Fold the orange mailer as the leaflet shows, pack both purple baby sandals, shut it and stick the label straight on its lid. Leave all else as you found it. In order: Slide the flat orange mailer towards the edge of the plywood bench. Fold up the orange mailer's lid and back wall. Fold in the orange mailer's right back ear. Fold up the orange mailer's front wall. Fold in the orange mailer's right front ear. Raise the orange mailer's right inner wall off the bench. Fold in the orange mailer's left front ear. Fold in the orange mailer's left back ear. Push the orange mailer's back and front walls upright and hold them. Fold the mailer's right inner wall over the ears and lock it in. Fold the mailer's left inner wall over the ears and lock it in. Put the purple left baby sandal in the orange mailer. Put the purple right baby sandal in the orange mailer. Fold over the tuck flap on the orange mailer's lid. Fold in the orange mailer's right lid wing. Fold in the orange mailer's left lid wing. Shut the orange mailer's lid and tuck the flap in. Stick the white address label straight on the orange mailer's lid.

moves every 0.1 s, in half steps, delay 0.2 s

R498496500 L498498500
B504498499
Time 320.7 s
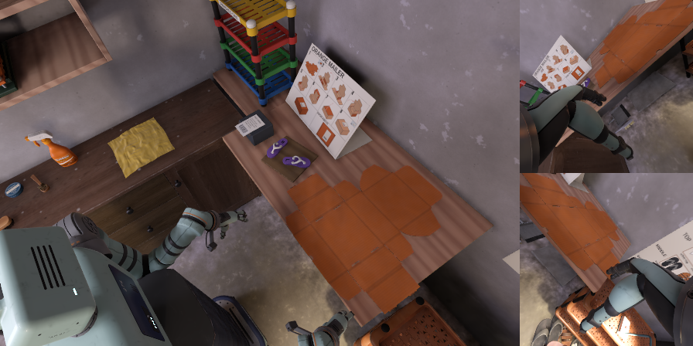C557 R523745273499600500579500562081t513490603i518589604m503590605e473731200 L449746352500600500421500438081t513510603i518411604m503411605e374746320

B514494495
B528489489
B540484485
B548480482
B553478480
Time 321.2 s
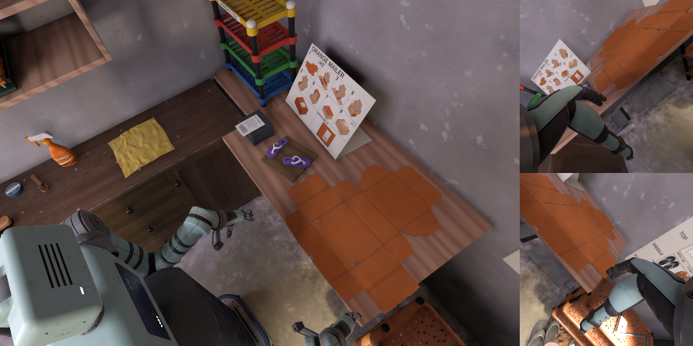C557 R532744273500600500580500559081t513490603i518589604m503590605e482731201 L461746353501600500420500441081t513510603i518411604m503411605e387746323

B553478480
B549480482
B541483485
R487492498 B530487489
B516493494
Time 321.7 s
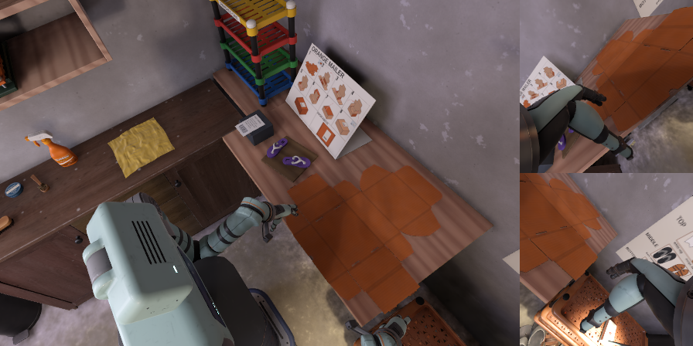C557 R561746271499600500584501554081t513490603i518589604m503590605e502731202 L495746356499600500416499446081t513510603i518411604m503411605e414746330

hold
L488494500
hold
hold
hold
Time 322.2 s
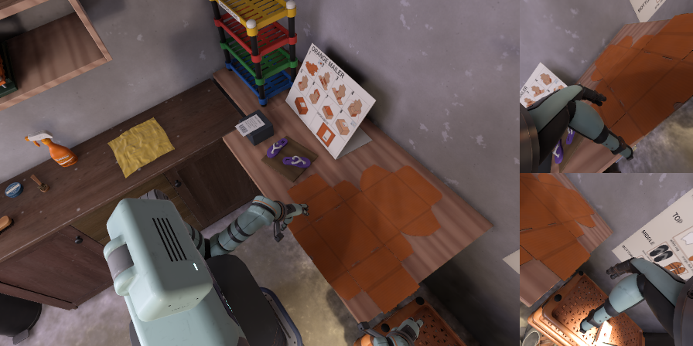C557 R565745269500600500585500553081t513490603i518589604m503590605e509731201 L500746355500600500415500447081t513510603i518411604m503411605e424746331

hold
hold
hold
hold
hold
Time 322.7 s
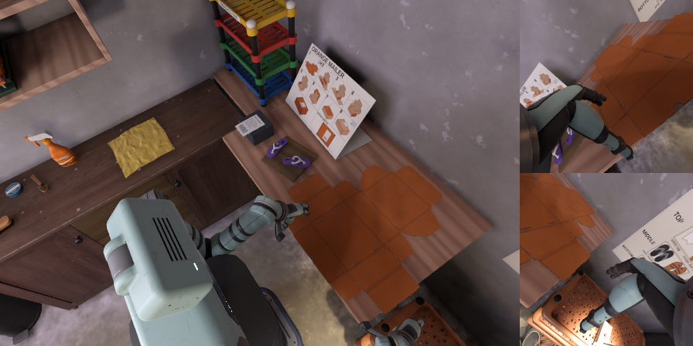C557 R567746269499600500585501553081t513490603i518589604m503590605e509731202 L502746355500600500415500447081t513510603i518411604m503411605e424746331

R498502500e507498493 L498504500e497506519
R500518502e517498479 L500518502e493520554
R498534502e523504470 L500534502e491534577
R498544500e525510469 L498544500e490538587
R498546500e523510470 L496548501498500500500e493534590
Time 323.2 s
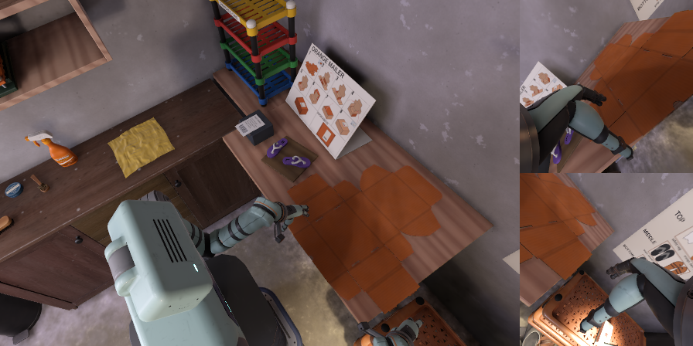C557 R566749269499600500585501553081t513490603i518589604m503590605e510731199 L501749355500600500415500447081t513510603i518411604m503411605e423748337

R498540500e526508473 L496542501e498528585
R496530501e528502475 L496530501e506532550
R496514499e529490477 L498514500e512532512
R498498498e520482484 Le510516498
L498494498
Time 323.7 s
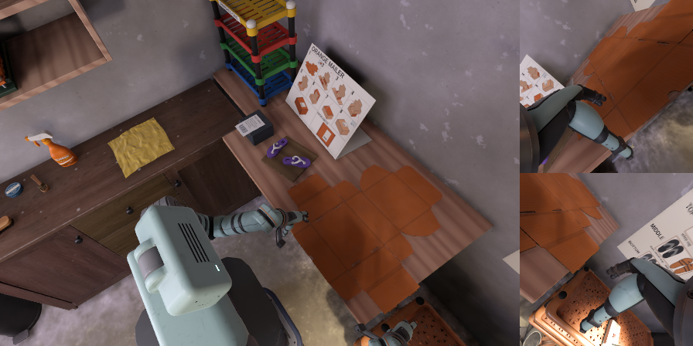C557 R566761270499600500585501553081t513490603i518589604m503590605e517733191 L501761356499600500415499447081t513510603i518411604m503411605e421758358

hold
hold
hold
R514504536498492502500 L521504541500508502500
R530510570497486505500 L544508580499514504500
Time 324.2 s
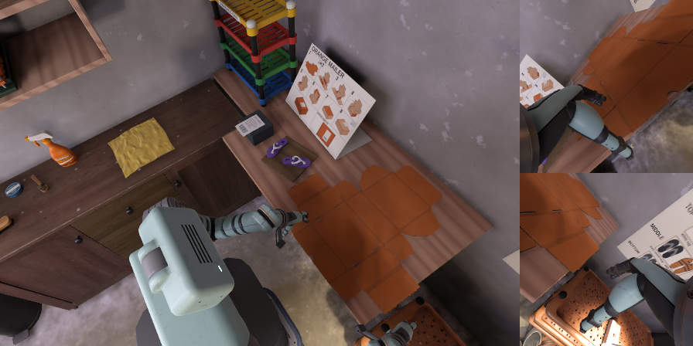C557 R566760269499600500585500553081t513490603i518589604m503590605e519731189 L501761355499600500415499447081t513510603i518411604m503411605e423760357

R537510585495484505500 L553510598497516505500
R535508587494484503500 L551508599497518505500
R532508584496484503500 L549506595499518504500
R532508582499484504500 L548504593499516504500
R534508581497484505500 L550504593498516502500
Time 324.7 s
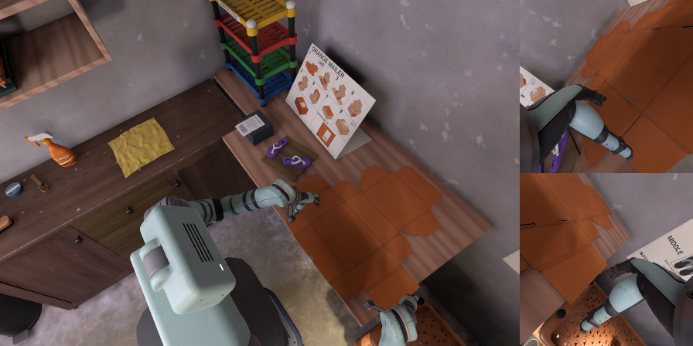C557 R575763289496600496577506563081t513490603i518589604m503590605e530733206 L513764377494600498409494459081t513510603i518411604m503411605e428752373

R534510581496484503500 L551506595498516502500
R534510583496484503500 L551508595499518504500
R531508578496484503500 L547506587499516504500
R518502548 L527502554
R504498513 L507498517
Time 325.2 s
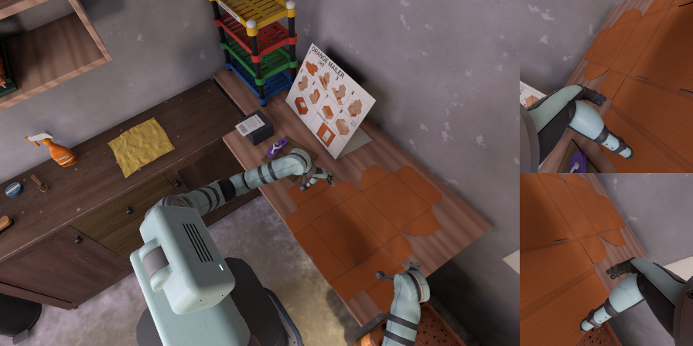C557 R585767313492599490565513575081t513490603i518589604m503590605e540730235 L528766405488599497404488476081t513510603i518411604m503410605e441737387

L498496498502502498500
R497496496502500500500
hold
hold
R496524499 L499524496
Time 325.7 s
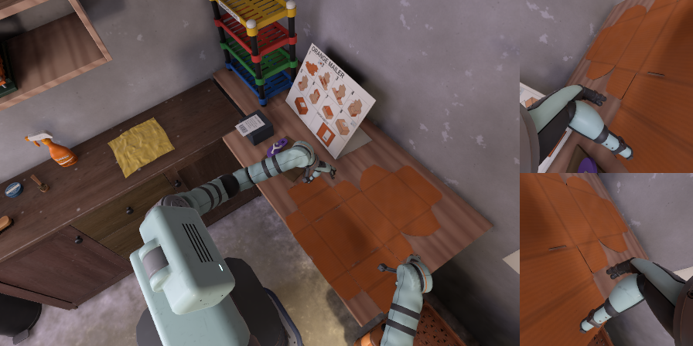C557 R586767315492599491564512575081t513490603i518589604m503590605e540730237 L529766407489599497403488477081t513510603i518411604m503411605e442736387

R491544495 L496546490
R491540495 L494540491
R495526497 L497524496
R498512498 L498512498
hold
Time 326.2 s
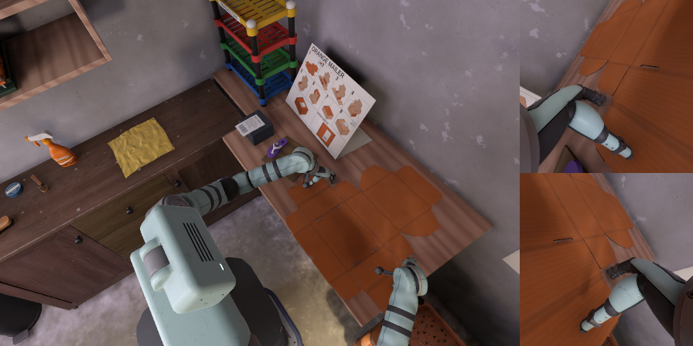C557 R585775315492599491565512575081t513490603i518589604m503589605e538732236 L529775406489599497403488477081t513510603i518411604m503410605e441739385

R500508500
hold
R498506498 L498504498
R480506491m501500501 L487502484
R465504484 L476502468m501501501
R457504475m502496502 L467502461
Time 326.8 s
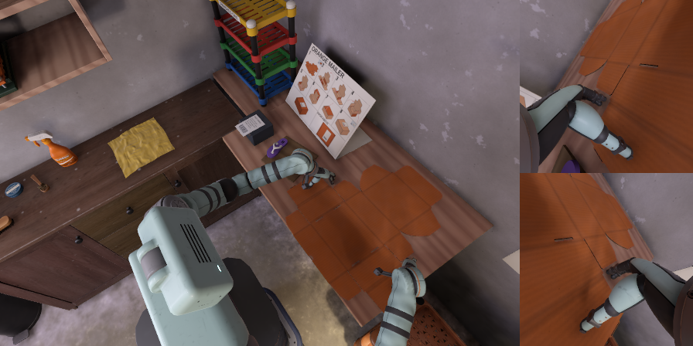C557 R585775315493599492565511576081t513490603i518589604m503590604e538733236 L529775406490599498403490477081t513510603i518411604m503410605e441739385

R456504469m502493503 L461500462m502505502
R457504463m501492503 L457500463
R457504461m501490503 L457502463m501506502
R454504459m501489503 L457502461m501506501
R454504459m500488502 L457502461499500504500
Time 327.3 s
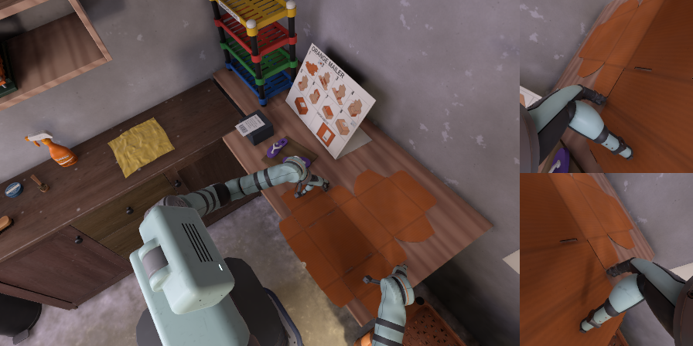C557 R575775308494599492565510575081t513490603i518589604m504596604e534737226 L521775397490599498403490477081t513510603i518411604m504408605e431744383

R459504460m500488502 L459502462m501506501
R461504464m500488502e481508469 L462502466m500506501
R466506469 L467504471
R473506474 L472504476
R483506485 L484504487
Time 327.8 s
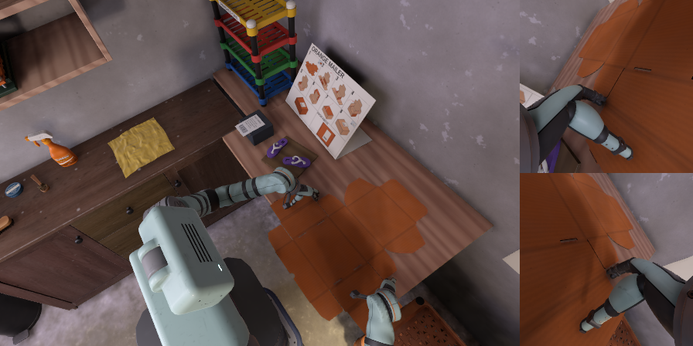C557 R565775299494599492565510576081t513490603i518589604m504590605e529739215 L510775387490599498403490477081t513510603i518411604m504410605e422749380

R493506493 L493502495
Rm500492501 Lm501505502
hold
R497502496 L498498498
R500478498 L500476500
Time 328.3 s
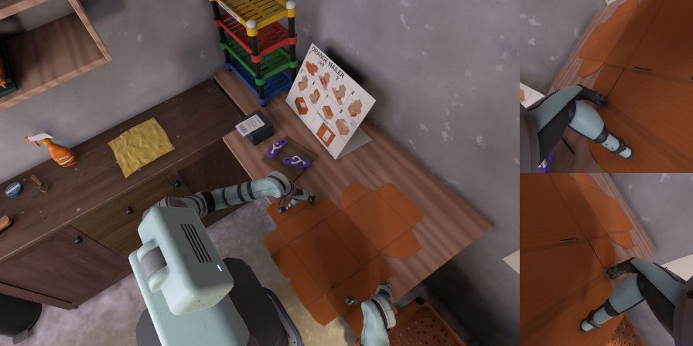C557 R561775296494599492565510576081t513490603i518589604m504589605e527739211 L507775384490599498403490477081t513510603i518411604m503411605e418750379

R504454501499502506500 L501452494500502500500
R522444510508514523500m500503500 L503456457501506492500m500498499e507506491
R537450516517526542500m500507499 L502476415501512482500m499496499e494524465
R548454520521534549500 L501488396502514477500
R550458522523536551500 L502490392502516475500
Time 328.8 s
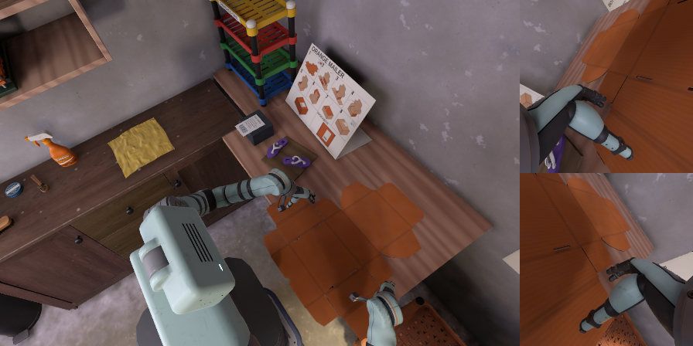C557 R563768297485599494567514573081t513490603i518589604m504582606e531736213 L508768380492600498403492479081t513511603i518411604m504415607e420749380

R548460520523536553500 L502492392500516476500m500499499
R546460521523536553500m500501500 L502492392500516476500
R546460523523538553500 L500492392502516475500
R544464521525538551500 L500492394502516475500
R533480515525536551500 L500492394500516476500
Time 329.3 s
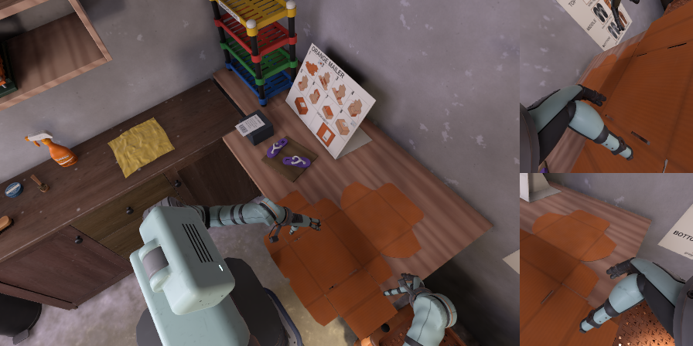C557 R577755304440574529575540552081t513490603i518589604m504589605e540728224 L510766348517599500402517494081t513510603i518411604m503411605e414758364

R520496509523536551500 L501498400500514478500
R509512503523538553500 L499522435500510486500
R500524498523538553500 L497544472
R495530497523536551500e467544497 L497544494500502498500
R493532497523536551500 L498532502
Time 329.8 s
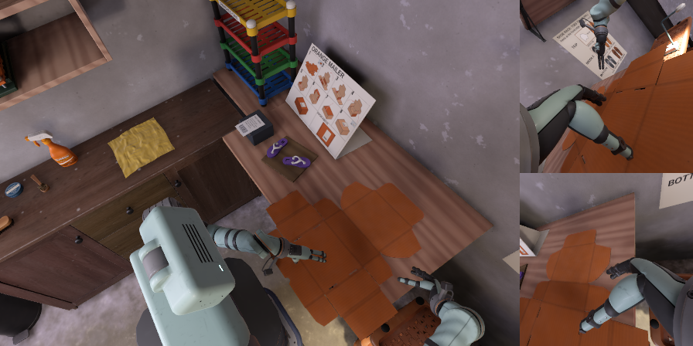C557 R583752308429534562565564540081t513489603i518589604m504589605e540729227 L511767326534594499406534505081t513510603i518411604m503411605e411761355

R494530499523536553500 L498526502
R490528504521532549500 L498524500
R480518528513514530500 L498514500
R471508558504492510500
R468504572500482500500 L498500502
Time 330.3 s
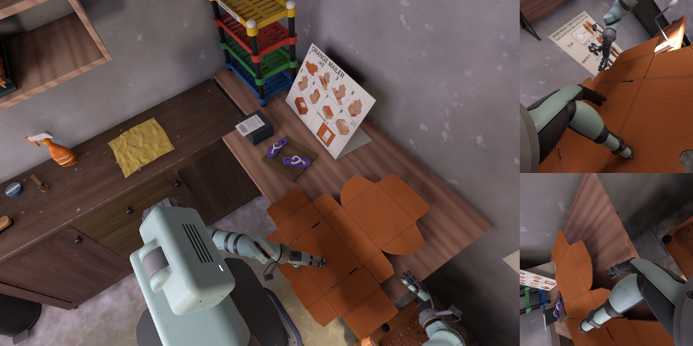C557 R582760309450484585539584538081t513489603i518589604m504589605e530741227 L511777325534594499406534506081t513511603i518411604m503411605e408761355

R468504572500482498500
R470500560500486498500
R472496547498492500500
R473496541498496500500 Lt499499500
R476498537500498500500 L498494500
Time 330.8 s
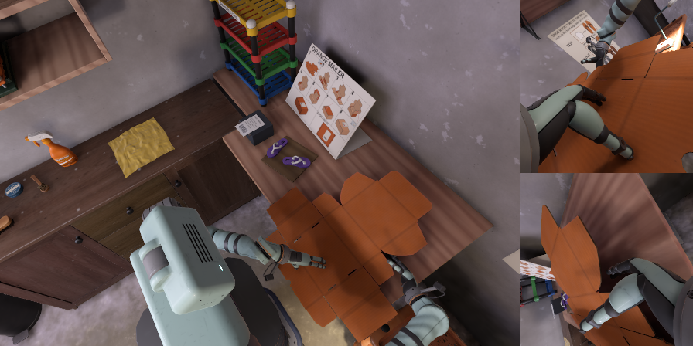C557 R574761327440483578532584544081t513489603i518589604m504589605e532740240 L511777325534594498406534506081t514511603i518411604m503411605e408761355

R484498523 L502482502
L505470505t499499500e515498508
L507464505e520498509
L511464506501498504500e529500501
L537482526500486524500t500501500e575500485
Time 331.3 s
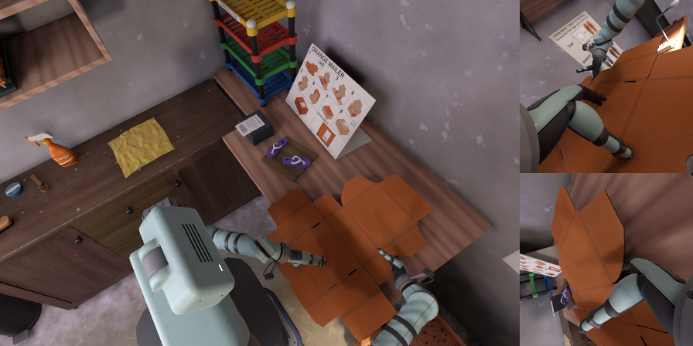C557 R570761333438483577531584544081t513489603i518589604m504589605e531740243 L512774325534594498406534506081t513510603i518411604m503411605e410761356

L562502542498474545500e620490492
L557518537499476543500e612478515
L539530528501484530500e574474530
L517534515501492516500e533484525
L501530508e504494513
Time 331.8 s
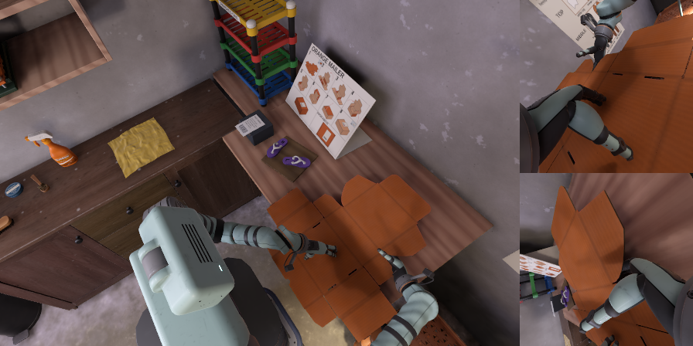C557 R571761333439483577531584544081t513489603i518589604m504589605e531740243 L523774333507600501401507491081t512511603i518411604m504411605e434757358

L496522503m499499501
Ri500498501
Lt501498501
Ri500497501 Lm498499502
R498494498501498496500
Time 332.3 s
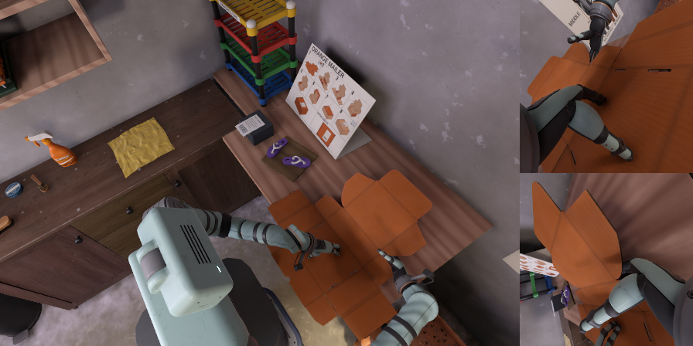C557 R570761333438482577531584544081t513489603i518591604m504589605e531740243 L524776334503600501401503489081t512512603i518411604m504411604e435756360

R485476484515490479500 L494520503
R471460470528480463500 Lt502497501
R461462464534478452500i500497501
R455472463538480447500 Lt502497501
R451484464539482445500
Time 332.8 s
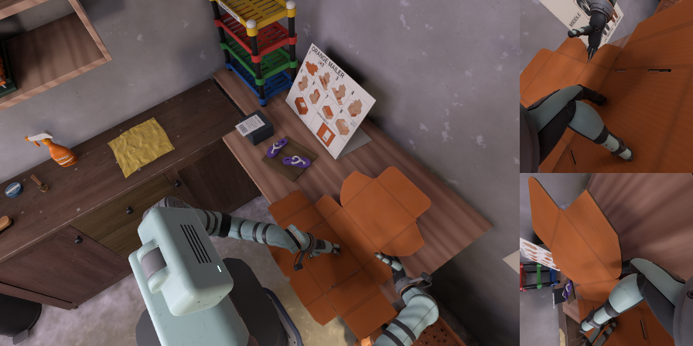C557 R567757329430484570539573556081t513489603i518590604m504590605e529742240 L524776334504600501401504489081t512512603i518411604m504411605e435756360

R450494466539484445500
R448502468537486443500e448536491 Lt502496501
R448508468535488441500i499496501m499498500e444536493 Lm497498502
R450516470535488441500
R453524472535490443500m499497500
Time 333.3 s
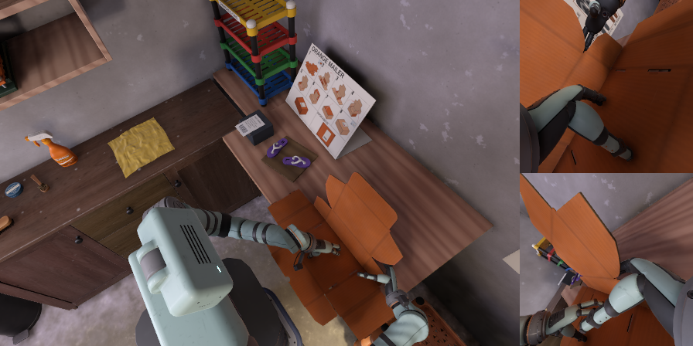C557 R553754319417503556555522581081t513489603i519590604m504591605e517751233 L524776334504600501401504489081t512512603i518411604m504411605e435756360

R461526476530492450500i499497501 Lt503496502
R475522484522492462500
R498504498505496491500 Lm497499500
R516486511486502523500i499498500
R534476523473506545500
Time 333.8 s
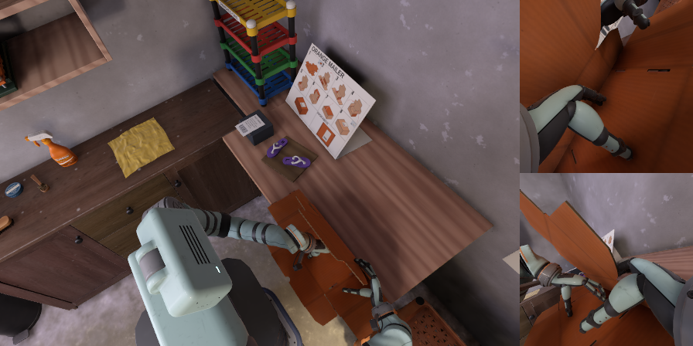C557 R542760311421528554547471584081t513489603i518588604m503590605e505758232 L524776334504600501401504489081t512511603i518411604m504410606e435756360

R543474529467508556500i500498500e546478506
R550478534464510561500i500497501
R554484531464512561500i500496501m501499501
R562492508465514557500i500495501m501501500 Lt504496501
R572496480466518550500i500495501
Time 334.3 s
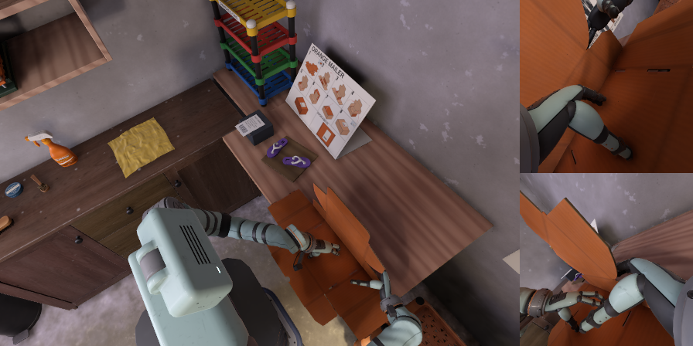C557 R551755317416508554554511583081t513489603i517586604m503589605e515753233 L524776334504600501401504490081t512511603i518411604m504410605e435756360

R575498453474524539500i500495501m500501500
R569500431483528529500i500496501
R564500420489528520500i500501500 Lm496499500
R555500420493526507500i501507499 Lt504495501
R542498446504514477500i501509499
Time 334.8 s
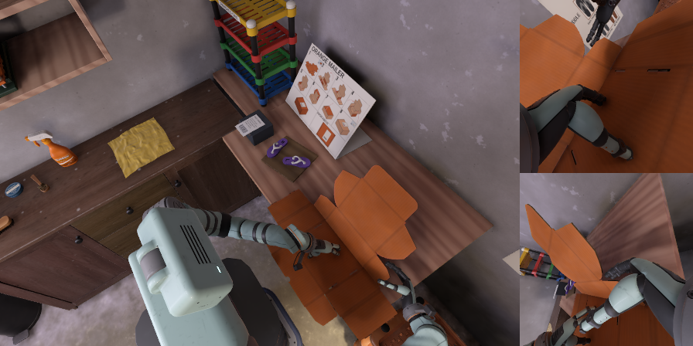C557 R571754307430489571554556563081t513489603i517580606m504590605e525745223 L524776334504600501401504490081t512511603i518411604m504410605e435756360

R531496477515500447500 Lt504494501
R525494492519492432500i500503499e501506532 Lt505494501
R523494494519492430500 Lt505494501m498501501
R523496492517492432500
R523496492517490432500 Lt504496501m499502502
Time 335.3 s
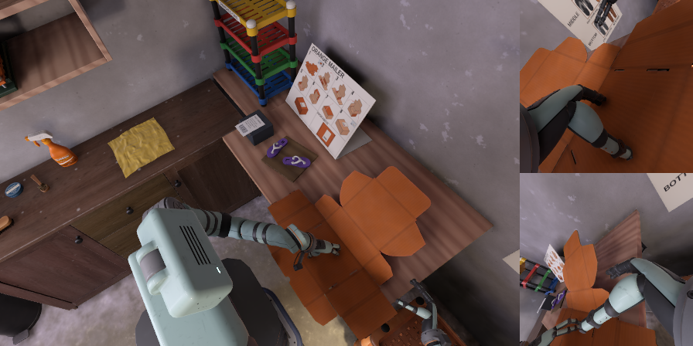C557 R581754296433506574573525564081t513489603i518587605m504589605e525745225 L524776334503600501401503490081t513510603i518411604m502408604e435756360

R523496490519490430500 Lm499503502
R521496490519492430500 Lt504495501m500503502
R508500501519492432500 Lm500503502
R497504509517492432500
R491506510517492430500 Lm500503502
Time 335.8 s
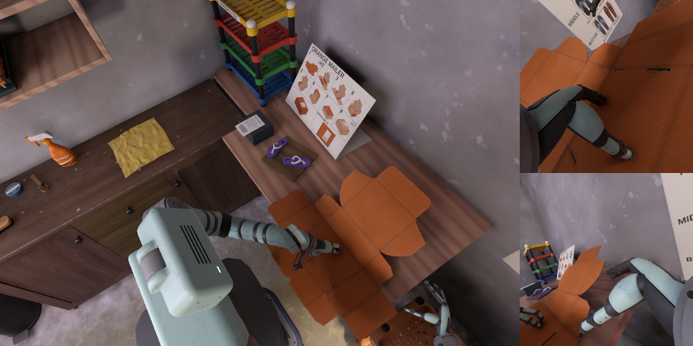C557 R587754293440533573567471568081t513489603i518587605m504589605e529743230 L524776335503600501401503490081t513511602i518411604m502409605e435756360

R490508510519490430500 Lm500504502
R492510512519490430500
R492510512517490432500 Lm501505502
R491508510517492432500
R491508510518492436500
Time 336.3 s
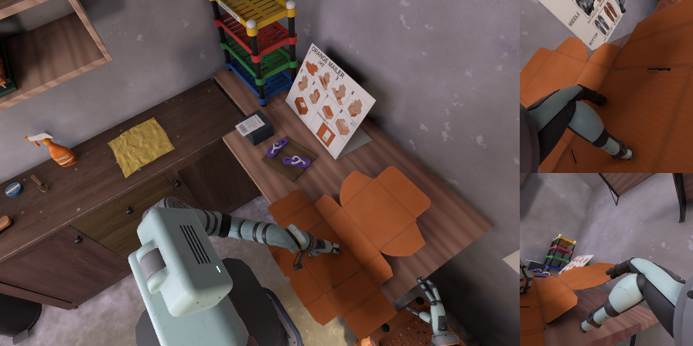C557 R586757296463552577527426562081t513489603i518587605m504589605e528743236 L524776335503600501401503489081t513511602i518411604m503409605e435756360

R495506507509494460500 Lt503494501
Lm501506501
R500498500500500498500
Lt502494501
hold
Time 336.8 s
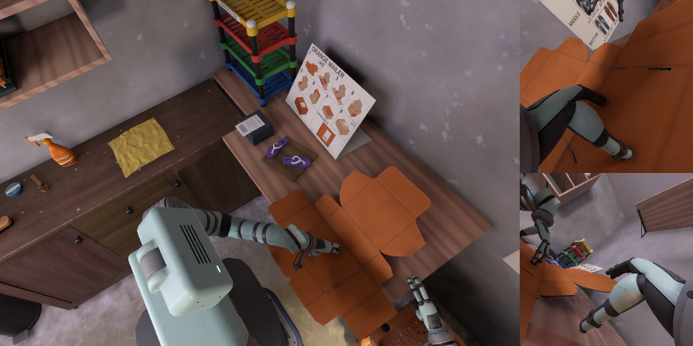C557 R585759298483555582489416553081t513489603i518587605m504589605e528743239 L524776335503600501401503489081t514511602i518411604m503409605e435756360

Lm501507502
hold
R500498502
Lt501494501m501508503
R500498502
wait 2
Lm501509502
hold
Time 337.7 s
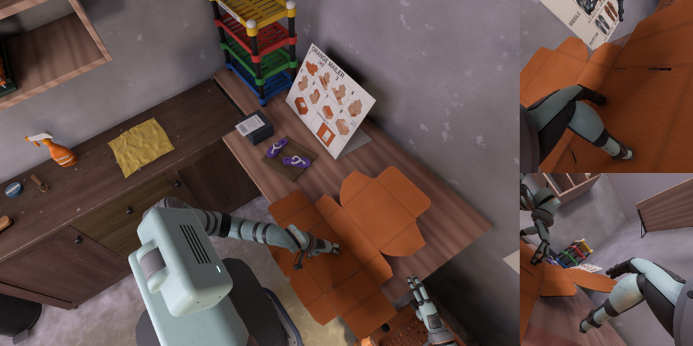C557 R585759298483555582489416553081t513489603i518587605m504589605e528743239 L524776335503600501401503489081t513512602i518411604m503409605e435756360

hold
Lm501510502
Lt500493501
R493506521
R478524563500504500500
R468534589500508500500 Lm501510502
R466530585 Lm501510502
R469518568500504500500
R474508551 Lm501511502
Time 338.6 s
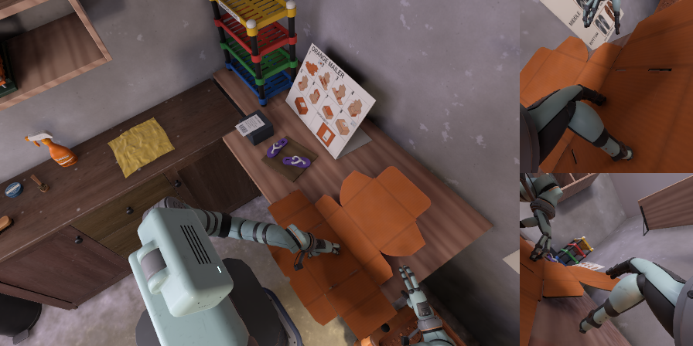C557 R580764311485554583490416554081t513489603i518587605m504589605e523747248 L524776335503600501401503489081t513511602i518411604m503409605e435756360

R477492530498500500500
R475466508496496499500
R469448497491494497500e481518471
R460448503487490498500e492514455
R451456510483486497500e504506451
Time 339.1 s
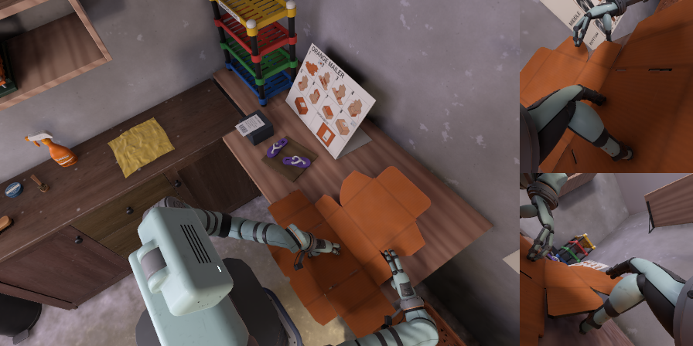C557 R573761320485557581489418556081t512488603i518587605m504589605e516751248 L524776335503600501401503489081t513511602i518411604m503410605e435756360

R448464519481484497500t501502501e508500466 Lm501511502
R450470529481486495500
R454476540479488493500 Lt500494502
R460484549477492494500 Lm501512503
R467494556477494494500
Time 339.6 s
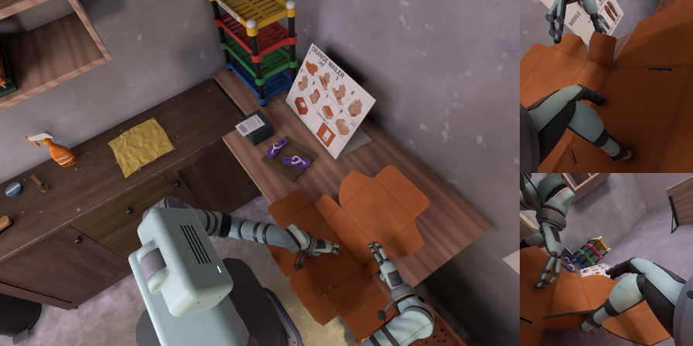C557 R561752323480569569480428566081t513489603i518587605m504589605e517751241 L524776335503600501401503489081t513511602i518411604m503410605e435756360

R474504561479494493500 Lt500493502
R480512562478496492500t500502501
R486520561478496492500 Lm502511502
R492528558480496491500e522472537 Lt499493501
R499536553480496491500t500502501e522470537 Lt499494501
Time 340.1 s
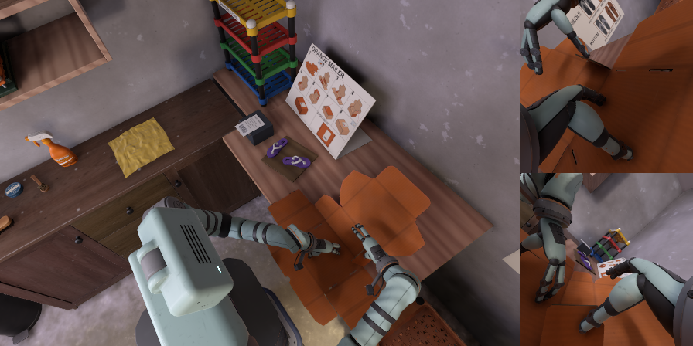C557 R552753338481584551471446579081t513489603i518587605m504589605e521748249 L524776335504600501401504489081t513511602i518411604m503410606e435756360

R507544543483496493500e522468535
R507538531487496494500e520472525
R505518515e512486510
R503504504
hold
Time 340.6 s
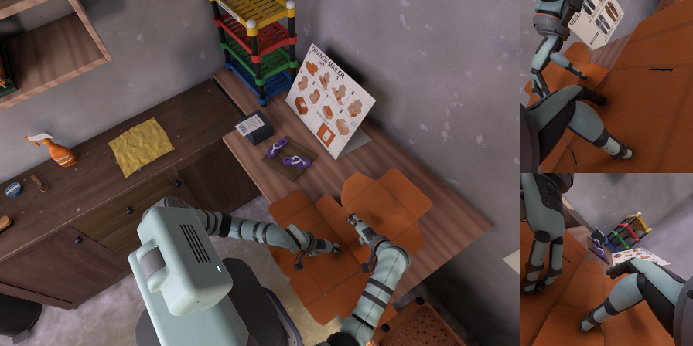C557 R552764351485593534464463585081t513490603i518587605m504589605e527739259 L524776335503600501401504488081t513511602i518411604m504410605e435756359

Lm501512501
Rt499501500
R500498500 Lt498494501
Rt499500500
R495488497t499505501i500496501m500496500 Lm501512502
R480460489t500510501i500491501m500491500
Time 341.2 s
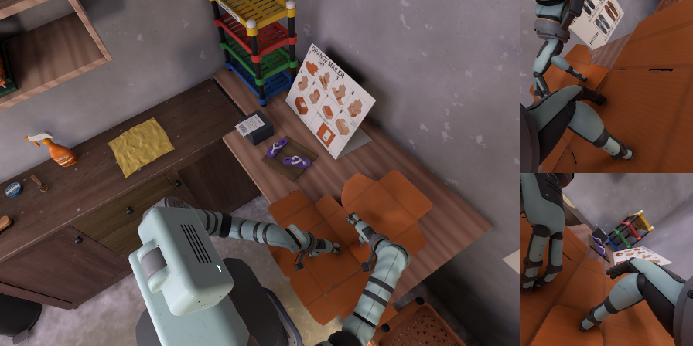C557 R552764351486593535464463585081t513491603i518587605m504589605e527739259 L524776335503600501401503488081t513511602i518411604m504410605e435756359

R466436481t500512501i500489500m500489500
R460426478t500512500m500489500
R464434466502502502500t500511500m500488500
R475458435507508503500t500504500i500495499m500489500
R484480407509514505500t500505500i500496500m500495500 L496516501m501513503
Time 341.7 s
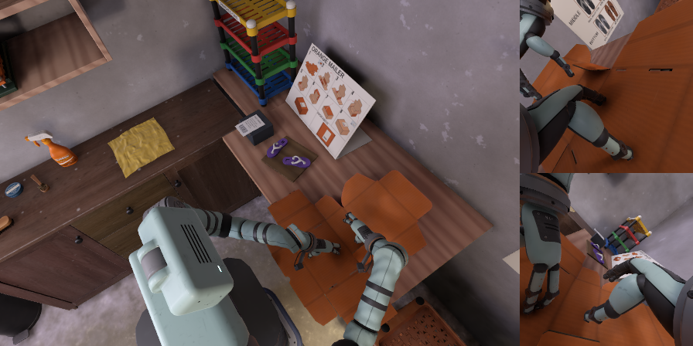C557 R546752347486593535464463586062t513502605i518575607m504579605e529740253 L524776335503600501401503488081t513511602i518411604m503410605e435756359

R488488394511516506500i500495500m500496500e463538399 L498498500500502502500
R490490392513516506500t500500499i500499500m500499500e453534401 L501482504499512504500e513486526
R488490393511516504500t501510499i500493500m500495499e447526402 L500480514499536504500t499499501e512470561
R482490395511516504500t500501500i500498500m500499500e441520404 L498484525500556500500t501503501m500495499
R475496403511516504500e430518412 L495492531500568498500t501504500m499490498
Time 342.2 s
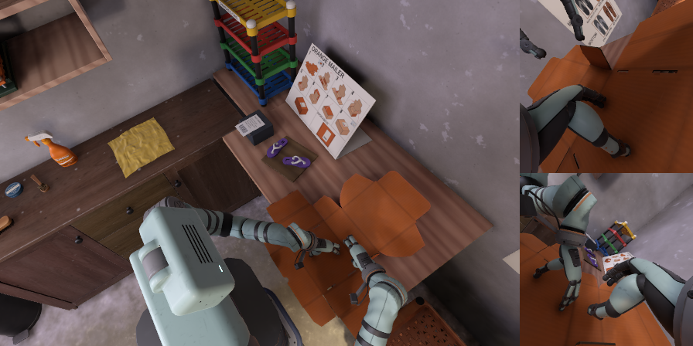C557 R542746324489589544476454586047t513510605i518570605m504569606e522748229 L525775335501600501400501492078t512506603i518411604m504420607e437755362

R464508417511516502500e413522428 L495496531498576498500t501503500m499489498
R440530445513516502500e382532453 L497496533498578498500t501502500e510454559
R418548469513516502500e354536474 L499500533498572498500e515462540
R409554477510518500500e336526487 L498510527498562498500e518472523
R407554479510518500500e327508495 L497518521498546498500e516484509
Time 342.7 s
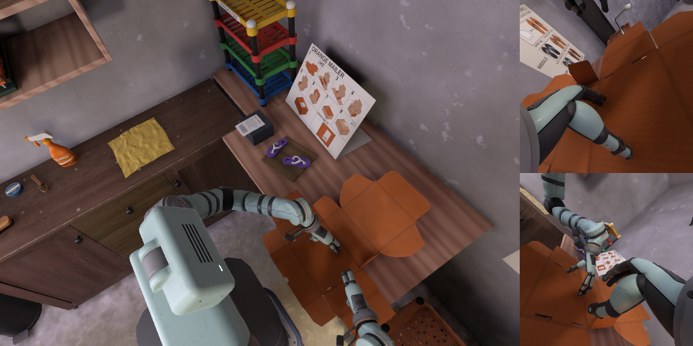C557 R534748301494583555491444583044t513511605i518568605m504568605e499755208 L525773343501600500415501553081t512510603i518411604m503411606e438744381

R407554479510518500500e332486492 L498524511500524500500e508500497
R411552481510516500500e359464471 L498526502500508500500
R417554488510514500500e392454464
R428562504510512500500e426460470 L498520500
R445568532508506501500e468484491
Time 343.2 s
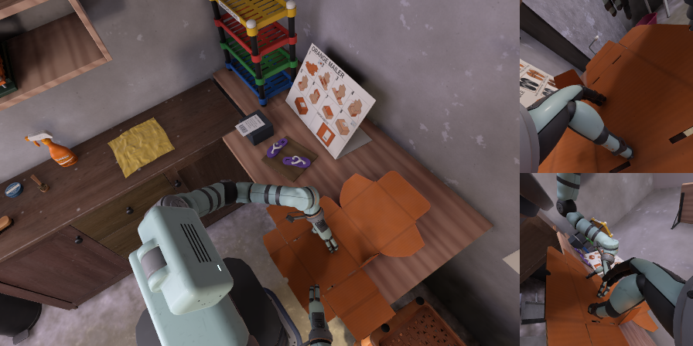C557 R507764295506576565506435576044t513511605i518568605m504568605e449752201 L525776347503600498438503579081t513511603i518411604m502411605e441740384

R466566550e507508507 Lm502499501
R492546548502500500500e529520515
R517522540502500500500e543524513 Lt500498501m502499501
R534504533e555524511
R539486524
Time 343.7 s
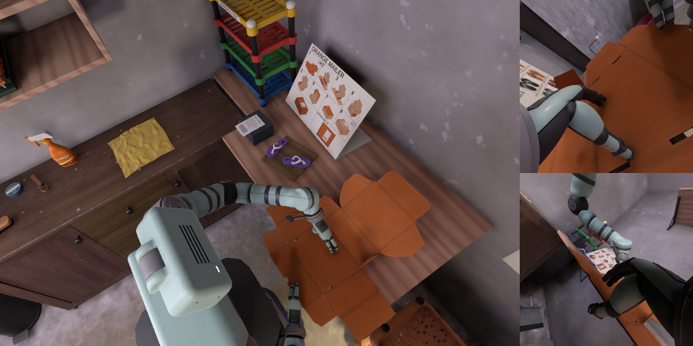C557 R497779303509572568510431572044t513511605i518568605m504568605e447752202 L525776347503600498438504579081t513512603i518411604m503411605e441740384

R522456512496506501500 Lm502499501
R510432509492512501500e471500523 Lt499498500
R514426512488518502500e465504543 Lt499498501m503499502
R529430517486522502500t498503500e474512561
R543440525487524504500t498504500e494518570 Lt499497501m504499502
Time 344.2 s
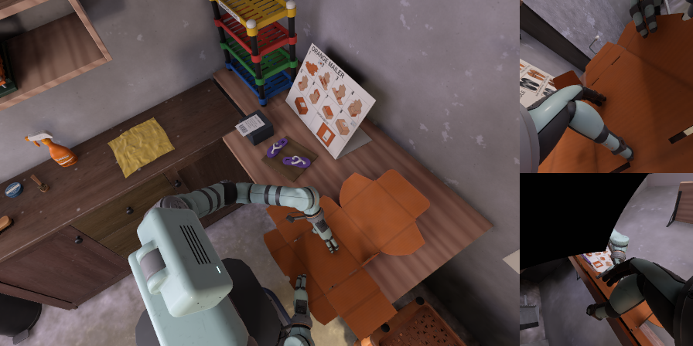C557 R502772309512574566513433573047t514508605i518568605m504568605e452755206 L525776347503600498438504578081t513512603i518411604m502410605e441740384

R554452529489524504500e516520570
R562466530492522503500t498505500e535522565 Lm504500501
R566482531492520503500e548522557
R568500529492518503500t496508499e558518541
R563512524494516501500t496508499e557514525 Lm504501501
